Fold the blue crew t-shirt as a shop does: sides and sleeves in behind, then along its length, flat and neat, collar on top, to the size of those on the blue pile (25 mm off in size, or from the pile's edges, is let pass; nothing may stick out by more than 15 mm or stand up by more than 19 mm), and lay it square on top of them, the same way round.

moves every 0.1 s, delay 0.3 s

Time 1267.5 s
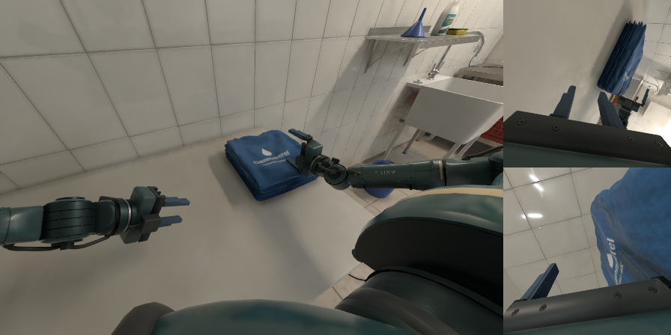C540 R534591392452511587505599491109e611548305 L453597324551564557543423547042e383520248 E472540

R499486500
R497488499
R490490495
R484492492
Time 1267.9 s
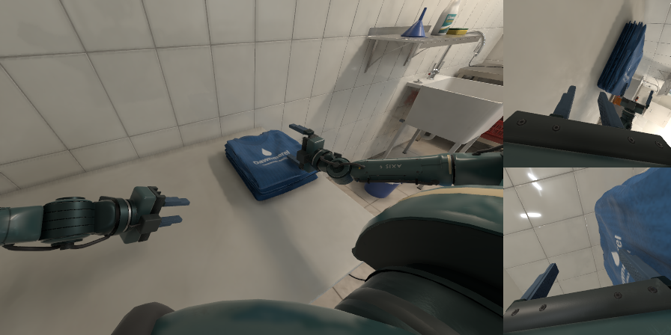C540 R534586392452511587506599490110e612546303 L453597324551564557543423547042e383520248 E472540

R481496490
R481500489
R485503491
R491506494
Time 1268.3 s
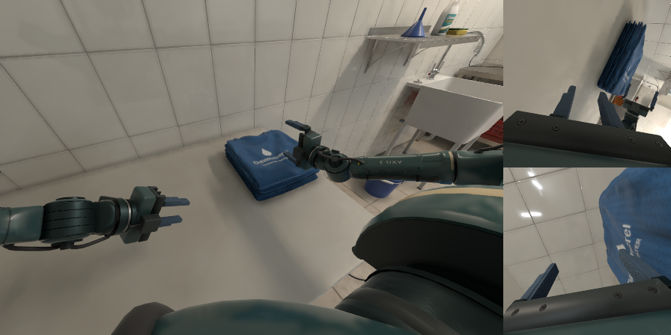C540 R528583389452511587505599490110e612547304 L453597324551564557543423547042e383520248 E472540

R496511497
R499513499
R500513500
R500512500
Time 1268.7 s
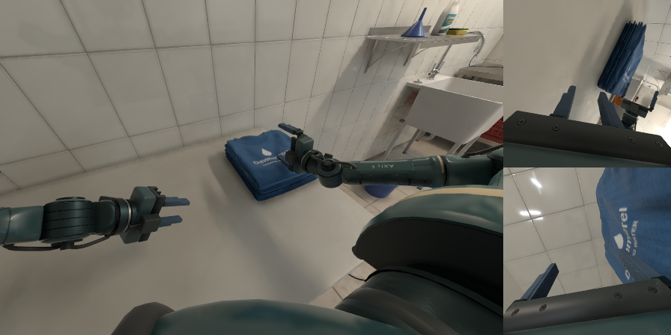C540 R523585386452511587505599490110e610550306 L453597324551564557543423547042e383520248 E472540

R500507500
hold
hold
hold
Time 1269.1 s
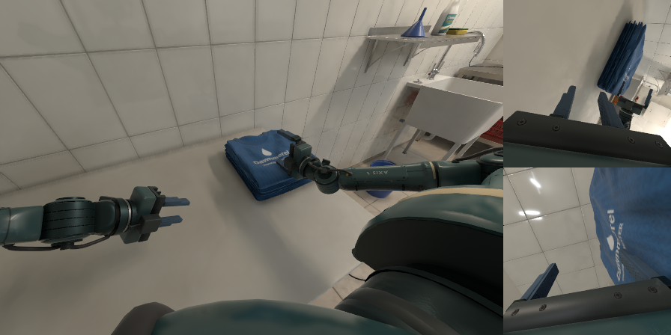C540 R523590386452511587506599491110e609552307 L453598324551564557543423548042e383520248 E472540

R500501500
R500503500
R500505500
R500505500
R500505500
R500505500
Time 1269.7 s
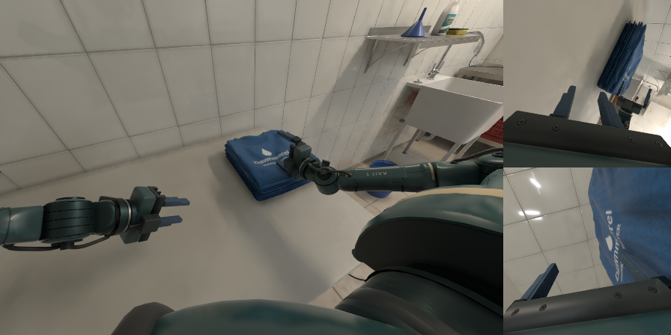C540 R523591386452511587505599490110e609553307 L453598324551564557543423548042e383520248 E472540

R500505500
R500506500
R500507500
R500508500499501500500
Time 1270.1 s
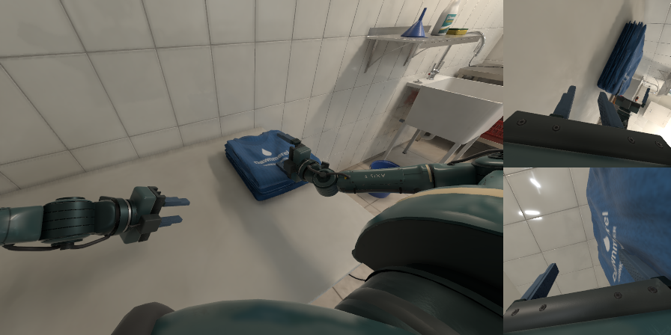C540 R523592386452511587505599491109e609554307 L453597324551564557543423547042e383520248 E472540

R500501501499500500500
R500500500
R500501500500500500500
R500502500
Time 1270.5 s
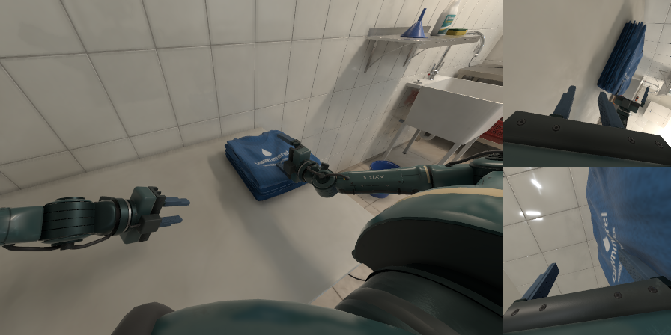C540 R523592386452511587505599491109e609554307 L453598324551564557543423547042e383520248 E472540

hold
hold
R500497500499500500500
R500492500
R500488500
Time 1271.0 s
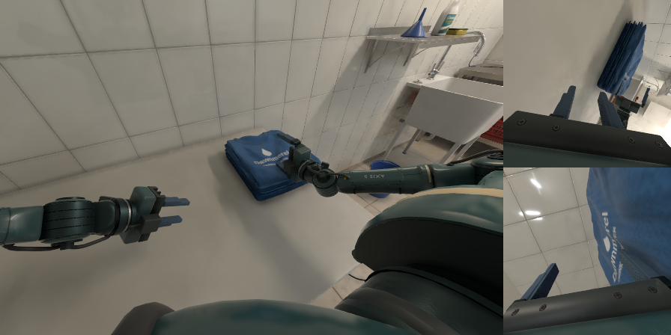C540 R523592386452510587505599491109e609554307 L453597324551564557543423547042e383520248 E472540

R500485500
R499485500
R497487499
R490489496
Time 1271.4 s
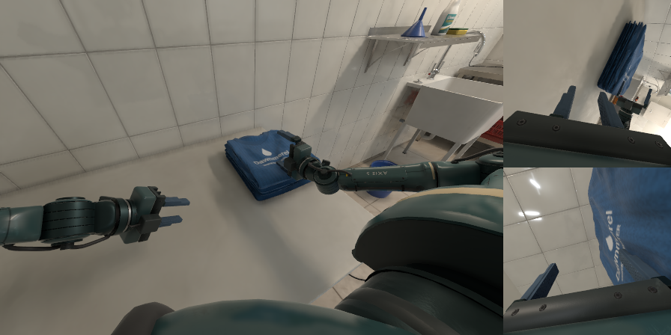C540 R523588386453511587505599490110e610551306 L453598324551564557543423548042e383520248 E472540

R483491493
R480496490
R481500489
R485503490
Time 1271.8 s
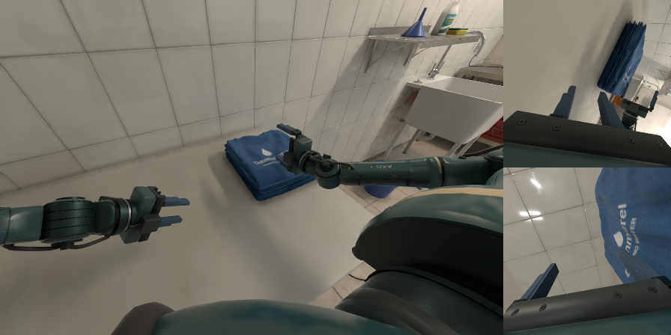C540 R520583385452511587505599490110e609551307 L453597324551564557543423547042e383520248 E472540

R490506494
R495510497
R499513499
R500513499
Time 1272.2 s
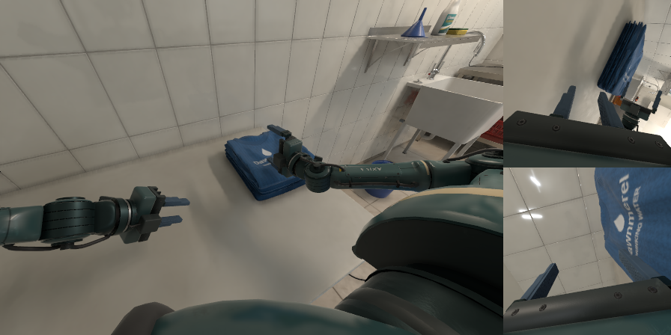C540 R513583381452511587505599490110e606556309 L453598324551564557543423548042e383520248 E472540

R500512500
R500507500
hold
hold
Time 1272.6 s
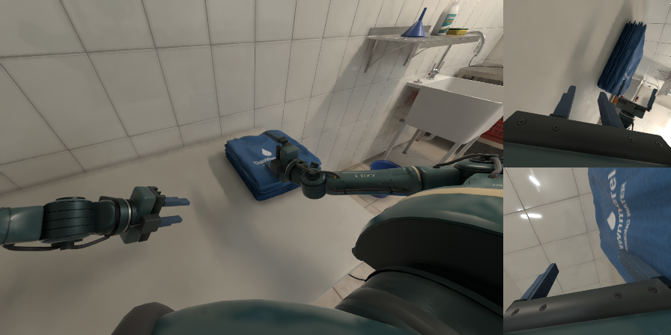C540 R512588380452511587505599490110e605559310 L453598324551564557543423548042e383520248 E472540

hold
R500502500
R500504500
R500505500500501500500
R500505500
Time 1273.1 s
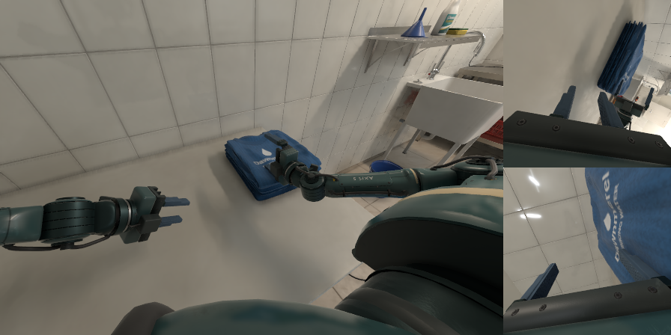C540 R512590380452511587505599490110e605559310 L453598324551564557543423548042e383520248 E472540

R500505500
R501505500
R501506500
R500507501
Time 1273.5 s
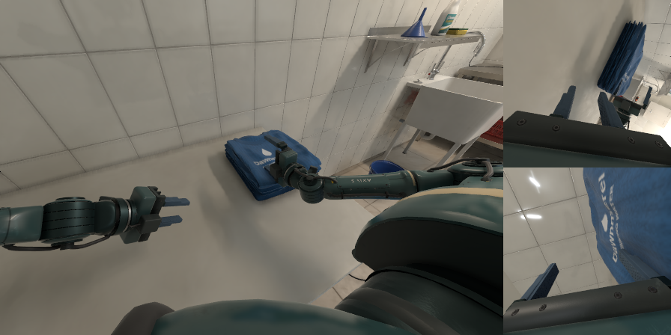C540 R512591380453511588505599490109e605561310 L453597324551564557543423547042e383520248 E472540

R500508501
R500500500
hold
R500502501
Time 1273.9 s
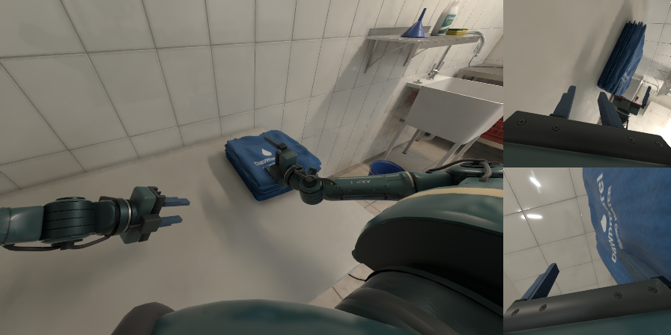C540 R512592380453510588505599491108e605561310 L453597324551564558543423547042e383520248 E472540

hold
hold
hold
hold
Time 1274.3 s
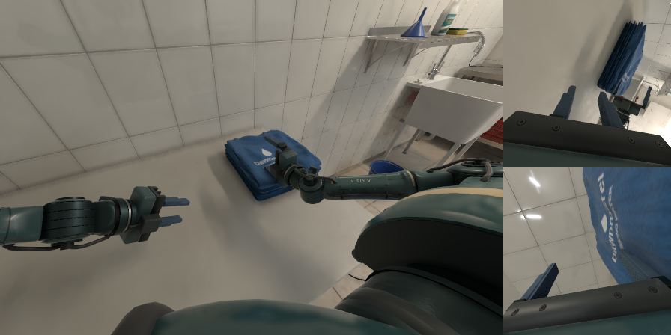C540 R512592380453511588505599490109e605561310 L453597324551564557543423547042e383520248 E472540

R501499500
R501496500
R500493501
R500491501
R500489500
R500489500500499500500
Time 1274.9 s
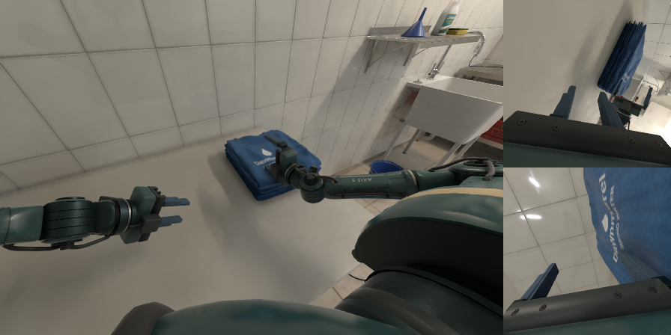C540 R512590380453511588505599490110e605560310 L453598324551564557543423548042e383520248 E472540

R500489500499499500500
R500489500
R500490500500500498500
R500491500500499495500
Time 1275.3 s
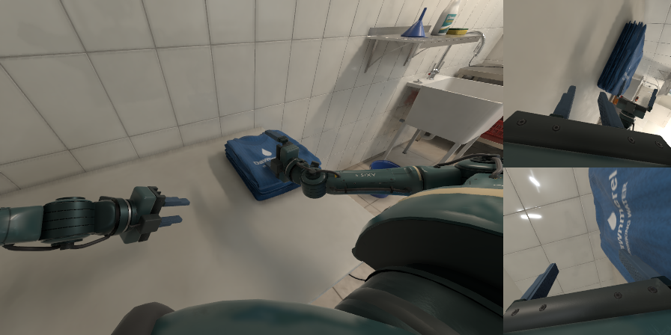C540 R512585380452512587505599490110e606557309 L453597324551564557543423548042e383520248 E472540

R501491501499498493500
R502492501499497491500
R503492501500497491500
R505492501500498490500
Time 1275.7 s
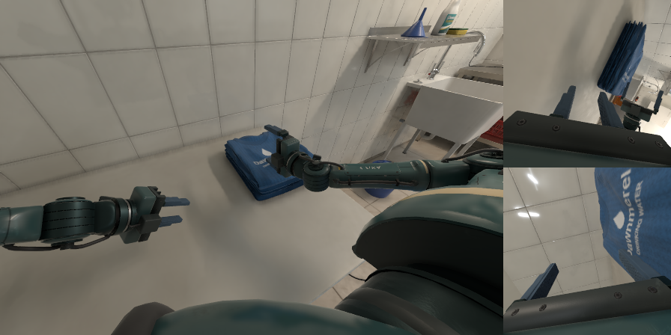C540 R513581380452516586512599489110e607554309 L453597324551564557543423547042e383520248 E472540

R506493502499497490500
R508493503499497490500
R509493503500497490500
R510493503500497489500
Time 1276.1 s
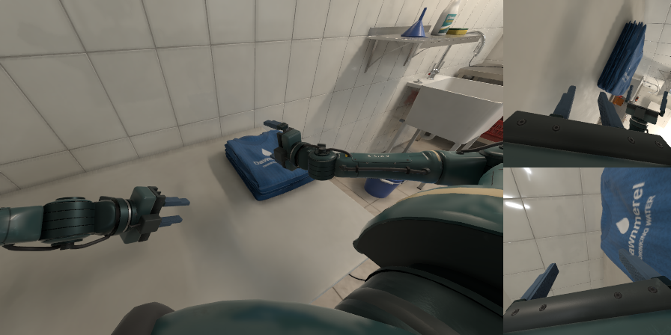C540 R515578381451523584527596489110e609549308 L453598324551564557543423547042e383520248 E472540

R511493503500497489500
R511493503499497489500
R512494504499497489500
R512495504500497488500
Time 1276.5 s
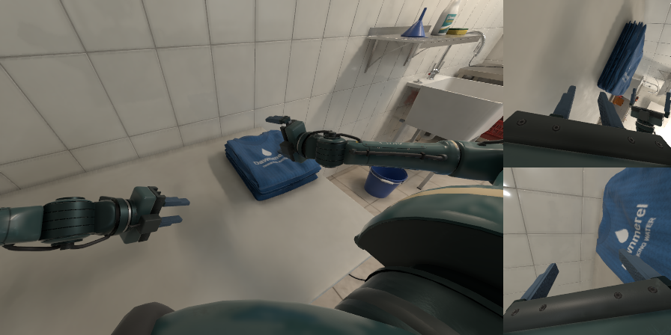C540 R519575382452531582542590490110e611545305 L453598324551564557543423548042e383520248 E472540

R512496503500497488500
R513495503499497488500
R512495504499497488500
R512496504500496488500
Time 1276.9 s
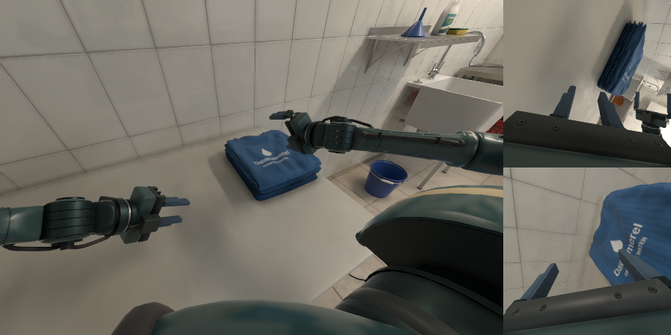C540 R524572384455540580558581492110e613541302 L453598324551564557543423548042e383520248 E472540

R511496503500493488500
R510496502501491487500
R509496502501491487500
R510497502501491487500
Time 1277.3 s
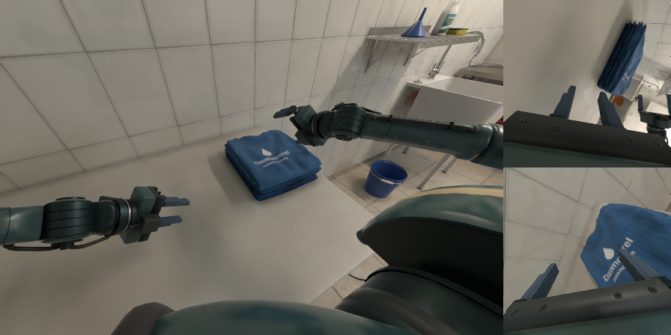C540 R529570385457549576572570496110e614539301 L453598324551564557543423548042e383520248 E472540

R510497502501490487500
R510497502501490488500
R510497502501491488500
R510497502501492488500
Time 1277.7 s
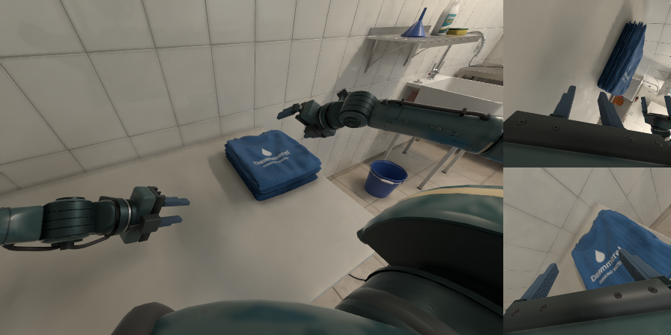C540 R534568386457556571584554508110e615538299 L453598324551564557543423548042e383520248 E472540

R509498502501492488500
R510498502501491488500
R510498502501492489500
R510498502501492490500
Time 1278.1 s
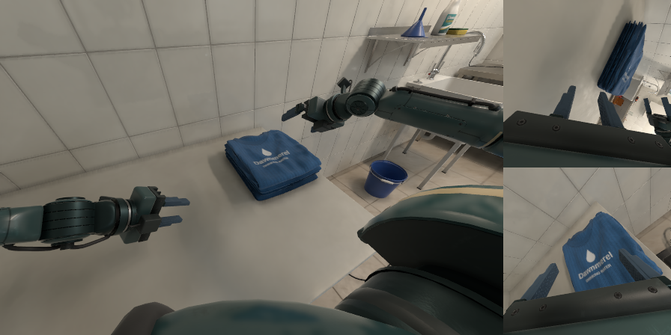C540 R538567387459563566590538520110e615538299 L453598324551564557543423548042e383520248 E472540

R508499501501493490500
R509499502501493490500
R508499502501493491500
R508498502501494492500
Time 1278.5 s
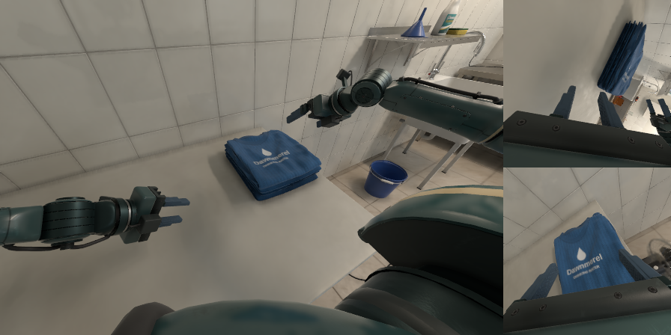C540 R542566388462568562592523531110e615538300 L453598324551564557543423548042e383520248 E472540

R507499501500495493500
R507499501500495493500
R507500501501495493500
R506500501501496494500
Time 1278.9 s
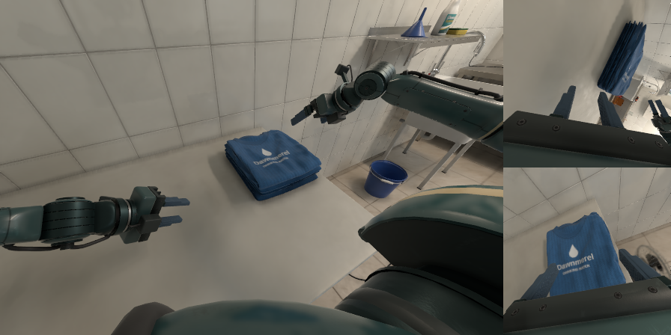C540 R546566388465572560591511540110e614538301 L453598324551564557543423548042e383520248 E472540

R505500501500497495500
R504499501500497496500
hold
hold
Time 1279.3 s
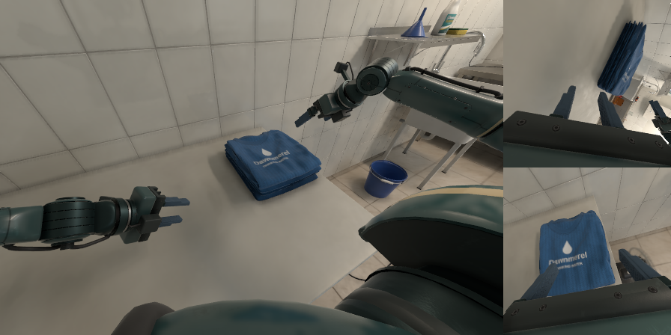C540 R548566389468575558589502546110e614539301 L453598324551564557543423548042e383520248 E472540

hold
R500501501500501501500
R501502503500502503500
R501502504500504505500
R501502504500504506500
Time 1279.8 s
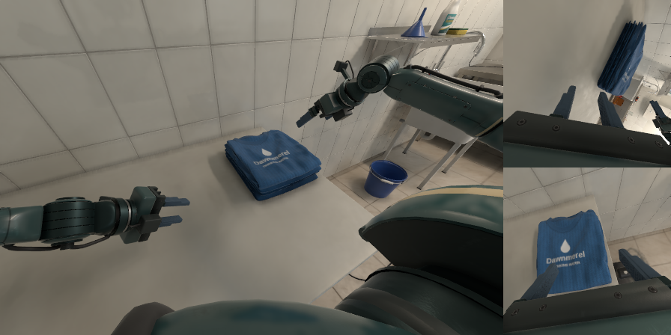C540 R549565389468575558588501547110e614539301 L453598324551564557543423548042e383520248 E472540

R501502505500504506500
R501502505500505507500
R501503505500506508500
R502503506500506508500
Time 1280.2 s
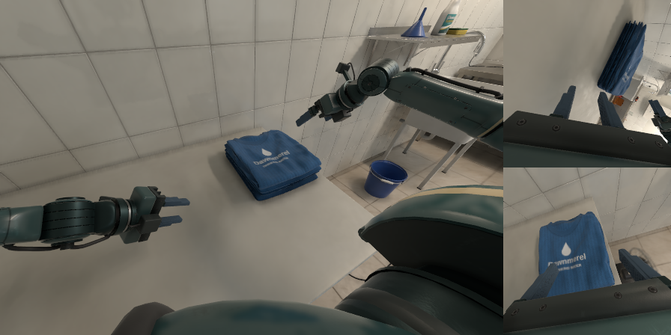C540 R549566391466573559590508543110e614538300 L453598324551564557543423548042e383520248 E472540

R502503507500506509500
R502504507500506509500
R501504506500507509500
R501503506500507510500
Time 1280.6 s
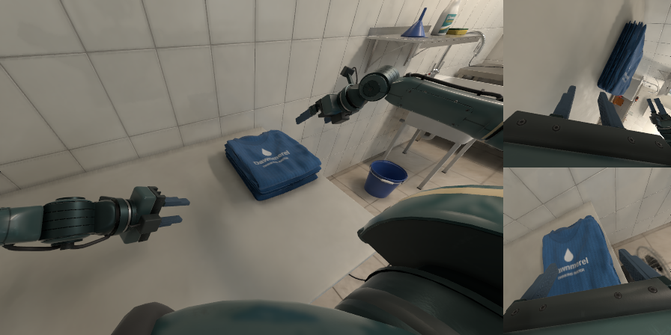C540 R550567393462569562592519535110e615537299 L453598324551564557543423548042e383520248 E472540

R501503507500507511500
R502504508500508511500
R502504508501508511500
R501504507500508511500
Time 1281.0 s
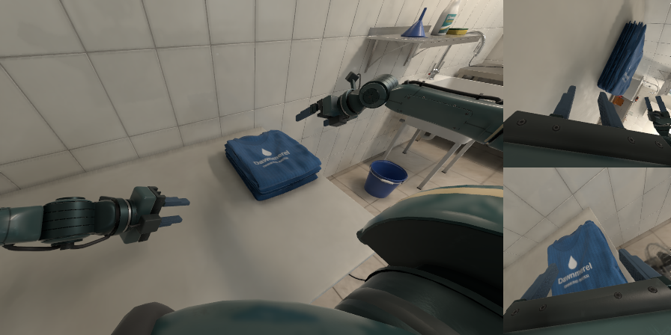C540 R551569396459563566591533525110e616537298 L453598324551564557543423548042e383520248 E472540

R500503507500508512500
R500503507500508512500
R501504507500509512500
R500504506500509512500
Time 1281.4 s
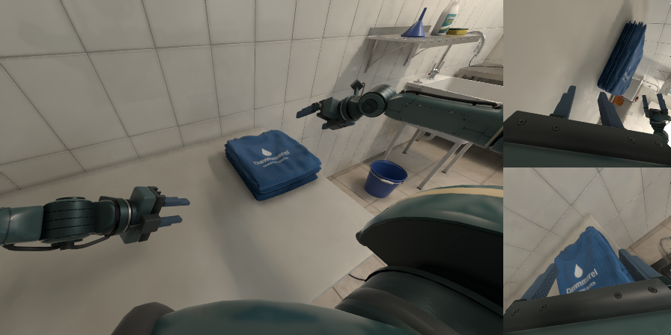C540 R551571400457555572587548515110e616537298 L453598324551564557543423548042e383520248 E472540

R499504506500507512500
R498503506500506513500
R498503506499505514500
R498504505499505514500
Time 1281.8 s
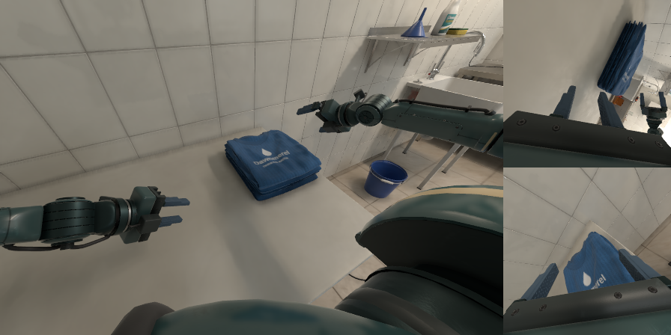C540 R551572402457547577577563504110e615537298 L453598324551564557543423548042e383520248 E472540

R499503505499505514500
R499503505500504514500
R499502506500504513500
R498502505499504513500
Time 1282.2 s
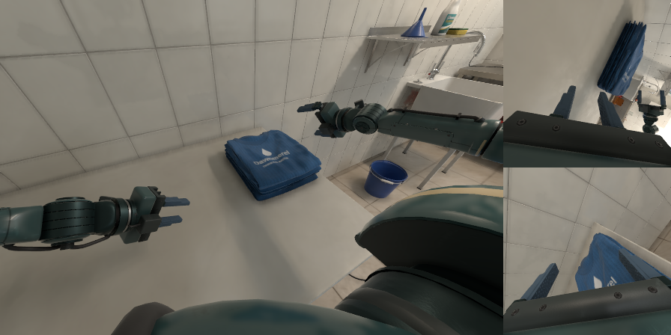C540 R550574405454539580562578498110e615538299 L453598324551564557543423548042e383520248 E472540

R499501504499503511500
R499501504500503509500
R499501503500503509500
R499501503501502509500
